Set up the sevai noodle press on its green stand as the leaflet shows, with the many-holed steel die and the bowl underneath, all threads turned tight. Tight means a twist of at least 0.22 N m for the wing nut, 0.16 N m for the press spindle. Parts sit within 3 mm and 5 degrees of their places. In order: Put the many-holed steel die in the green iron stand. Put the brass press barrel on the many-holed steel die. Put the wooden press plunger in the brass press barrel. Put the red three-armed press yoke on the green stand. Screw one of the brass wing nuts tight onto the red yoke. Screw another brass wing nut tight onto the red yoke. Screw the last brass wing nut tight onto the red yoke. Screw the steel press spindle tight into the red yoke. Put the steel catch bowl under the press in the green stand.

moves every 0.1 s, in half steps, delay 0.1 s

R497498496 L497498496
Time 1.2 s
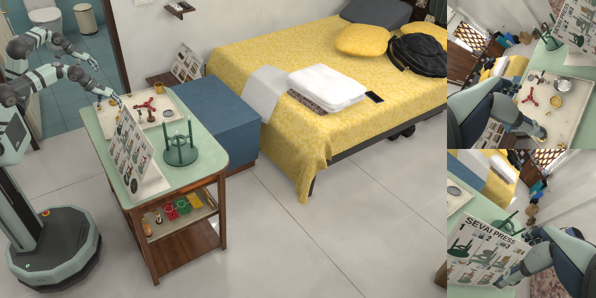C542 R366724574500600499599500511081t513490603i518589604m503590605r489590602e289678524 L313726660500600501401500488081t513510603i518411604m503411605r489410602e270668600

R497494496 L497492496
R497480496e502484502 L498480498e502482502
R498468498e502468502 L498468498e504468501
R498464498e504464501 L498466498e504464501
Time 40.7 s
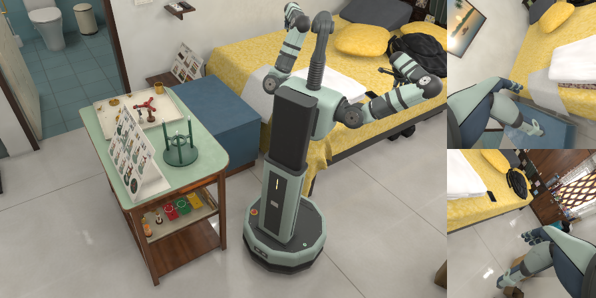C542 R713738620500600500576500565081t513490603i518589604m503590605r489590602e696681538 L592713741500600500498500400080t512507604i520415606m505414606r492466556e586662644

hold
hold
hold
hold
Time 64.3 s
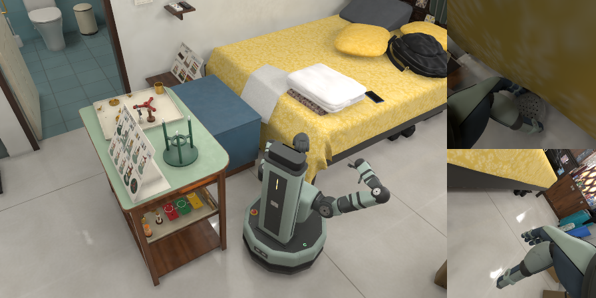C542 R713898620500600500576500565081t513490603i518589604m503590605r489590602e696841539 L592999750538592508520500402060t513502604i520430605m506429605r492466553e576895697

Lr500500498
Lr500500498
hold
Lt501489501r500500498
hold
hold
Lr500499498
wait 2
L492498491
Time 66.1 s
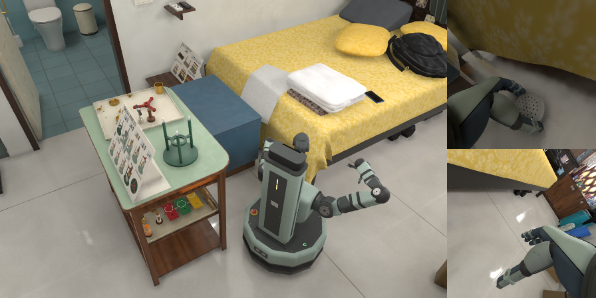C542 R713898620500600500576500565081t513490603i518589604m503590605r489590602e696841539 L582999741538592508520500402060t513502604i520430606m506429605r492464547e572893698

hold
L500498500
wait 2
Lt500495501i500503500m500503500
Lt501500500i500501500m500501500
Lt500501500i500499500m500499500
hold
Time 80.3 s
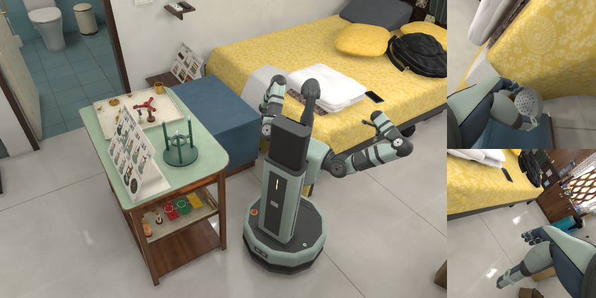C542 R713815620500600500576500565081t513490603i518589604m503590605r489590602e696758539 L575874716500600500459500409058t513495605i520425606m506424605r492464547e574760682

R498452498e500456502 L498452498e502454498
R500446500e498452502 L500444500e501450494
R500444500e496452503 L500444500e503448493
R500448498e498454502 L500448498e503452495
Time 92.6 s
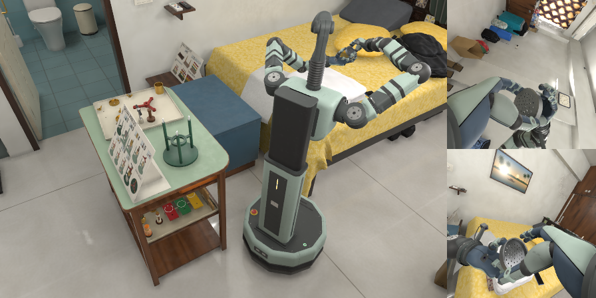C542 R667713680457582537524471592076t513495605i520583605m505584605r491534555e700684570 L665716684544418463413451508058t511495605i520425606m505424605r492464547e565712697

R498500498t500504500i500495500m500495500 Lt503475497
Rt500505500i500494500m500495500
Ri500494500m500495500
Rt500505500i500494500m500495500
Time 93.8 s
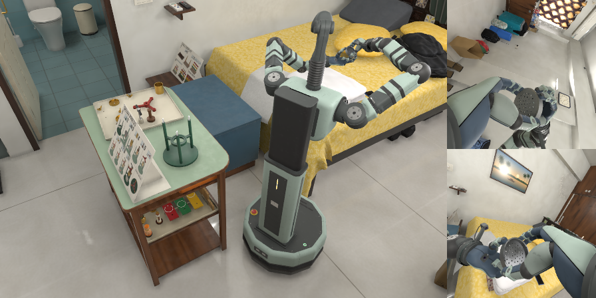C542 R667713680457582537524471592058t513504605i520574605m505575605r491534552e700684570 L665716684544418463413451508058t512495605i520425606m505424605r492464547e565712697

Rt500522498r500500498 Lt500494500i500503500m500504500
Lt500501500i500499500m500499500
Rr500501498
Lt501500500i500499500m500499500
Lt500501500i500499500
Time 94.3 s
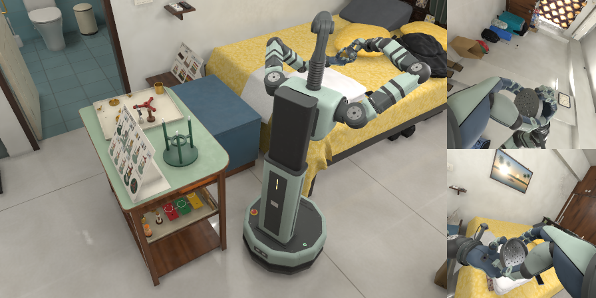C542 R667713680457582537524471592058t513504605i520574605m505575605r491534550e700684570 L665716684544418463413451508061t511497605i520423606m505422605r492464547e565712697

Rt501522498r500501498 Lt500503500i500497500m500498500
Lt500506500i500494500m500495500r500501502
Lt501505500i500496500r500501504
Lm500498500r500501504
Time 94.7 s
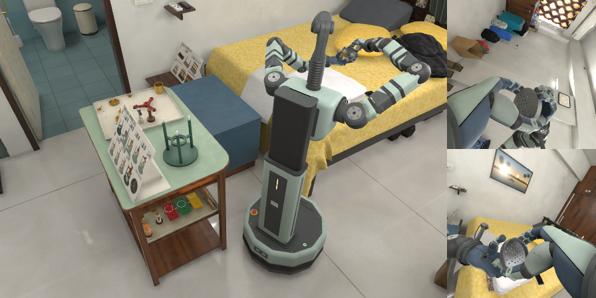C542 R667714680457582537524471592058t512504605i520574605m505575605r491536547e700684570 L665716684544418463413451508070t512501605i520418606m505419605r492465548e565712697

Li500501500r500501505
Lm500501500r500501505
hold
hold
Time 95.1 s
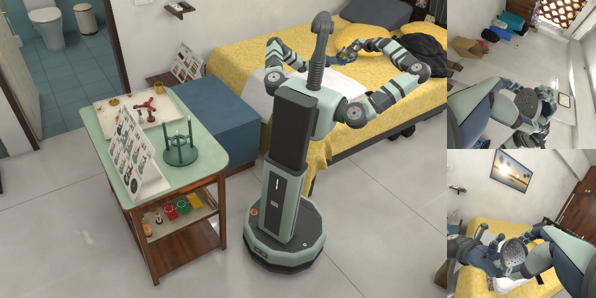C542 R667714680457582537524471592058t512504605i520574605m505575605r491536547e700684570 L665716684544418463413451508072t512503605i520418606m505418605r492466554e565712697

L498502498
Rt503522498r500501500 L491514504
L482528512
L468542523507500503500
L455550532514500507500
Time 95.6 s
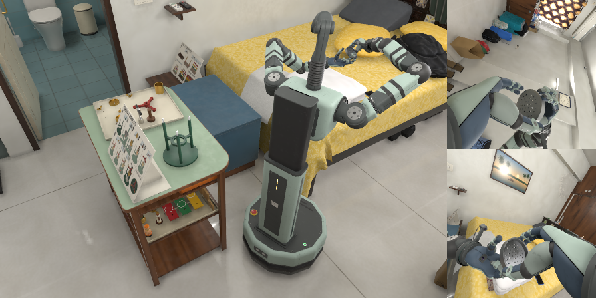C542 R667714680457582537524471592058t513504605i520574605m505575605r491536547e700684570 L664719685544418463413450508072t512503605i520418606m505418605r492466555e565713697

L450538533525502511500
L451518530531504514500
L456504525534506518500
R503498493500502498500 L461496520537506519500
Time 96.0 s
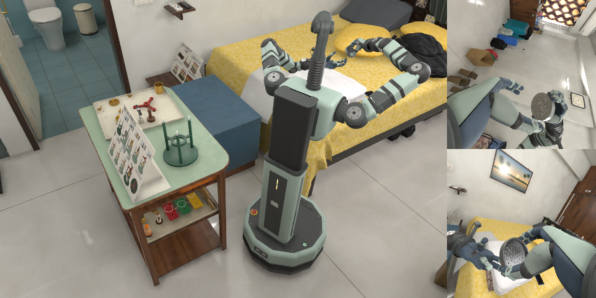C542 R667714680457582537524471592058t514504605i520574605m505575605r491537547e700684570 L654727691549428451418443501072t512503605i520418606m505418605r492466555e557713697

R514502487497502495500 L463492518536504517500e476450482
R524508477492502491500t500522498 L463490518536504517500
R531512471490502490500 L465490517536504517500
R532510469490502490500 L465490517536504517500
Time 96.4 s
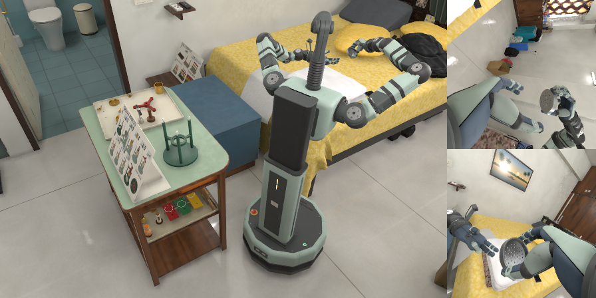C542 R669715678460585535524472593058t514504605i520574605m505575605r491537547e700684569 L646727696555450434426434488072t512503605i520418606m505418605r492466555e550702693

R535512470490500490500 L464492515534506518500
R535512470489500488500 L464492515535506520500
R535512470489502488500 L464490515535504520500
R534512469489502488500 L464490515536504517500
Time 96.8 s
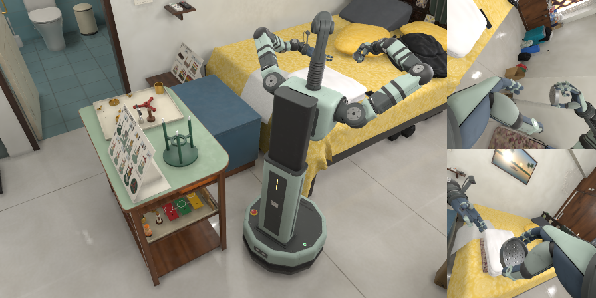C542 R676718672467590529523478595058t513504605i520574605m505575605r491537547e699682565 L639727699558475422434430474072t512503605i520418606m505418605r492466555e546693688

R534512469490502490500 L464490515536506517500
R534512469490502490500e502502489 L466490515536506517500
R535512470489502488500e502500491 L466490515534504518500
R535512470489502488500 L466492515534504518500
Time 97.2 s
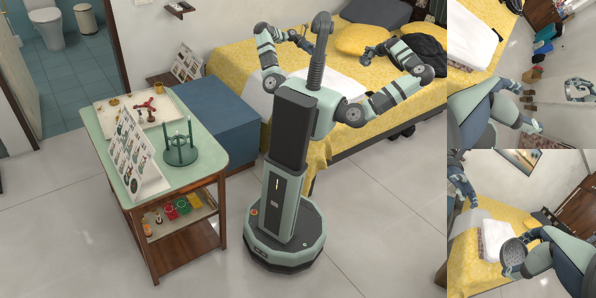C542 R684720666475594523523483596058t513504605i520574605m505575605r491537547e699682561 L632725703556503417442430458072t512503605i520418606m505418605r492466555e546684682

R535512470489502488500 L466492515534504518500
R533512471489502488500 L464492513535506520500
R533512471489502488500 L464490513537506519500
R533512471489502488500 L466490513536504517500
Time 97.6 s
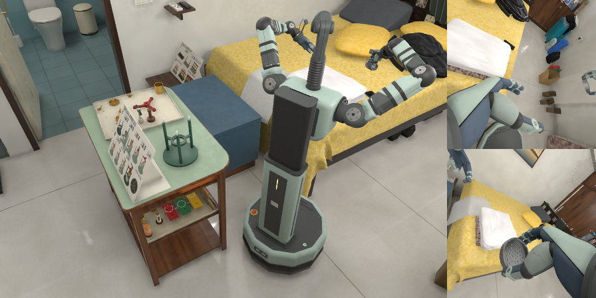C542 R692724661483597516523488597058t513504605i520574605m505575605r491537547e699681559 L624725707552530420449435443072t512503605i520418606m505418605r492466555e548675674

R534512469490502490500 L468492515534504518500
R534512469490502490500 L466492515534504518500
R535514470489502488500 L466492513534506518500
R533512471489500488500 L466492511534506518500
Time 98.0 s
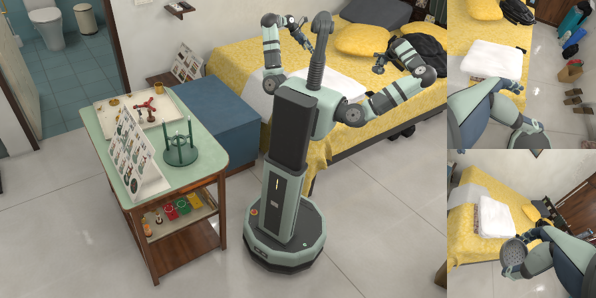C542 R699727654491599508523494597058t513504605i520574605m505575605r491537547e698680557 L617724711543555429455445430072t512503605i520418606m505418605r492466555e553667665

R531512471489500488500 L466492513535504520500
R527512474490502490500 L466492513537504519500
R517506484 L466494513536504517500
L466494511534504518500
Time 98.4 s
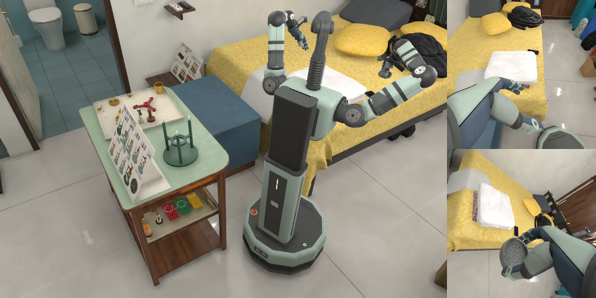C542 R706729649499600501523499597058t513504605i520574605m505575605r491537547e697679555 L610723714532577444459458419072t512503605i520418606m505418605r492466555e561661655

R500498498 L466494513534504518500
L466494513534504518500e561496459
L464496513534506518500e574502464
L466496513534506518500e577508468
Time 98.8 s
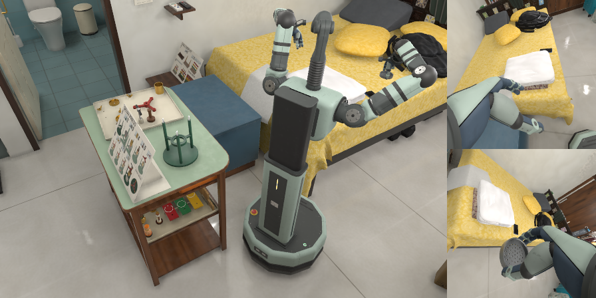C542 R707730648500600500524500597058t513504605i520574605m505575605r491537547e697679555 L602722718520591465460475412072t512503605i520418606m505418605r492466555e570658645

L468496513534504518500e563508467
L467496511532504518500e549508468
L467494509530504516500
L471496508527504513500
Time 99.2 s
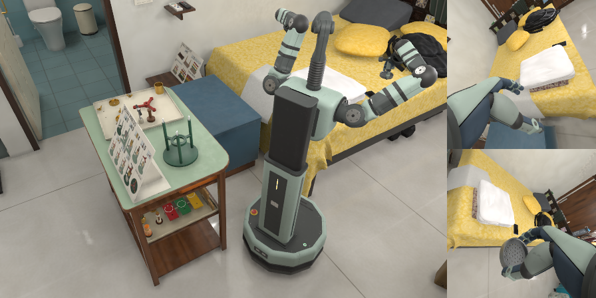C542 R707730648500600500524500597058t513504605i520574605m505575605r491537547e697679555 L595722721507599487459491409072t512503605i520418606m505418605r492466555e583659638

L481498506518502509500
hold
hold
hold
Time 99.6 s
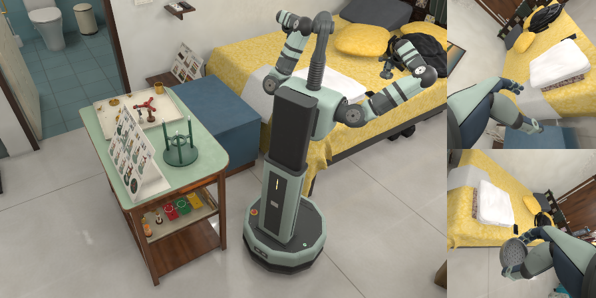C542 R707730648500600500524500597058t513504605i520574605m505575605r491537547e697679555 L591721723500600501458500409072t512503605i520418606m505418605r492466555e587660635

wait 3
L498500498
hold
hold
B498499503
L498500498 B490496511
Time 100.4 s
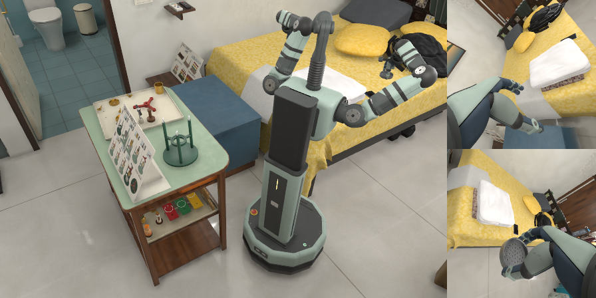C542 R707730648500600500524500597058t513504605i520574605m505575605r491537547e697679555 L591721723500600500458500409072t512503605i520418606m505418605r492466555e587660635

R496496499 B480492524
B469487536
B459482548
R496496491 B451478557
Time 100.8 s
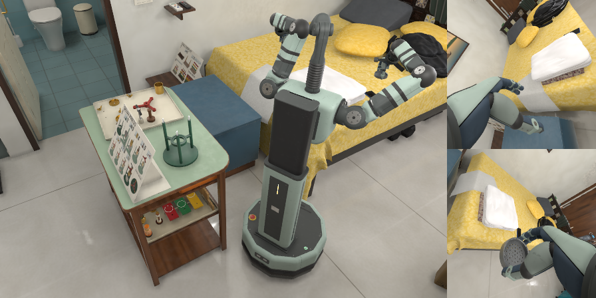C542 R698730648500600500516500599058t513504605i520574605m505575605r491537547e696679554 L577722714500600500465500406072t512503605i520418606m505418605r492466555e582660627

B445474565
B441472571
B438471575
B438470575
